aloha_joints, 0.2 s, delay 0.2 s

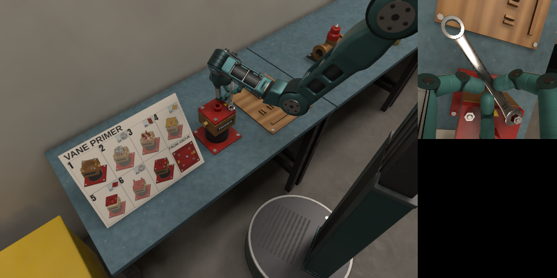R joints -1 18 86 -35 -81 -153, 489 -89 156, -22 -25 -94, -82 57 4, 13, tips 0 -13 135, 15 9 137, -12 7 134. Torso joints 832. Base. Camera 96 670 950, 34 -52 -78, -85 -53 -2
[-0.023, 0.315, 1.508, -0.610, -1.420, -2.675, 0.09, 0.000, -0.013, 0.135, 0.015, 0.009, 0.137, -0.012, 0.007, 0.134, 0.832, 0.000, 0.000, 0.000]

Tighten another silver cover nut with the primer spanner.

[-0.040, 0.317, 1.502, -0.610, -1.420, -2.698, 0.00, 0.000, -0.012, 0.135, 0.010, 0.006, 0.133, -0.010, 0.006, 0.133, 0.832, 0.000, 0.000, 0.000]
